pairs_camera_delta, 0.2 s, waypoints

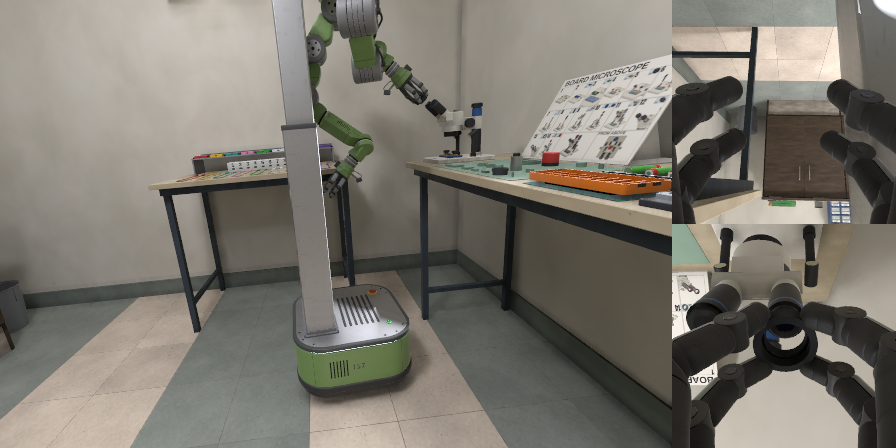R 353 -523 1294, 76 62 19, -5 -24 97, 17, tips 19 -15 146, 18 18 146, -18 17 146, -18 -15 146. L -34 -146 1387, -61 77 19, 3 26 -97, 50, tips 18 33 147, 18 -33 147, -18 -33 147, -18 33 147. Base. Camera 943, -8 -96 -26

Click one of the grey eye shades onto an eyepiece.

R: position x=+12 y=+8 z=+2 rotation rx=+0.5 ry=-0.6 rz=+0.2 grip=-15 thumb thumb_x=-1 thumb_y=+7 thumb_z=-3 index index_x=+2 index_y=-13 index_z=-4 middle middle_x=+2 middle_y=-13 middle_z=-5 ring ring_x=+2 ring_y=+13 ring_z=-5 | L: position x=+0 y=+0 z=+0 grip=+1 thumb thumb_x=+0 thumb_y=+0 thumb_z=+0 index index_x=+0 index_y=+0 index_z=+0 middle middle_x=+0 middle_y=+0 middle_z=+0 ring ring_x=+0 ring_y=+0 ring_z=+0 | base forward=+0 left=+0 turn_left=+0.0
